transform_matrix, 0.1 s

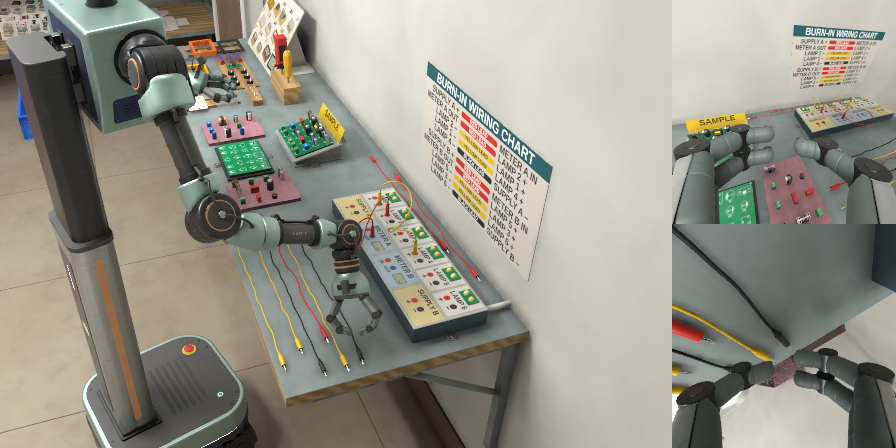R 303 -629 52, -21 -54 -81, 69 -67 27, 18, tips 0 -18 130, 12 17 130, -12 17 131. L 423 147 323, 77 -54 -33, -58 -82 0, 18, tips 0 18 130, 12 -17 130, -12 -17 130. Base. Camera -382 -1540 1197, 46 67 -59, 82 -57 0
right matrix: 0.696 0.687 -0.210 0.303 0.501 -0.674 -0.542 -0.629 -0.514 0.272 -0.813 0.052; gripper: 0.018; thumb: 0.000 -0.018 0.130; index: 0.012 0.017 0.130; middle: -0.012 0.017 0.131
left matrix: 0.269 -0.575 0.773 0.423 -0.189 -0.818 -0.543 0.147 0.944 0.000 -0.329 0.323; gripper: 0.018; thumb: 0.000 0.018 0.130; index: 0.012 -0.017 0.130; middle: -0.012 -0.017 0.130
base: 0.000 0.000 0.000

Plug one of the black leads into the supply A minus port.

right matrix: 0.688 0.697 -0.200 0.300 0.508 -0.660 -0.553 -0.636 -0.518 0.279 -0.809 0.033; index: 0.012 0.018 0.131
left matrix: 0.269 -0.575 0.773 0.423 -0.188 -0.818 -0.543 0.147 0.945 0.001 -0.328 0.323; gripper: 0.019; thumb: 0.000 0.019 0.129; index: 0.012 -0.017 0.131; middle: -0.012 -0.017 0.131
